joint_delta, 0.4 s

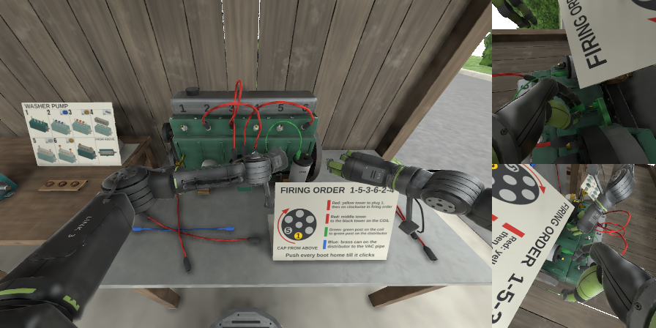R joints 39 92 -45 127 66 -16 -51, 488 -312 332, 89 -16 -44, 18 98 0, 68, tips 15 5 124, 24 88 125, 6 88 125, -10 40 66, -22 39 60. L joints 76 11 -86 93 20 -60 9, 580 -92 258, 75 20 -63, -32 95 -7, 8, tips 17 -34 124, 24 -58 126, 6 -56 125, -10 -43 56, -22 -42 51. Torso joints 398. Base. Head 0 41. Camera 106 -3 674, 75 0 -66, 0 -100 0

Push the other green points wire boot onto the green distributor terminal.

R500500500500500500500501t500500500i500500500m500500500r500500500l500500500 L492501494499485501502492t502477491i498512495m500509496r500501501l500500500 B500500500
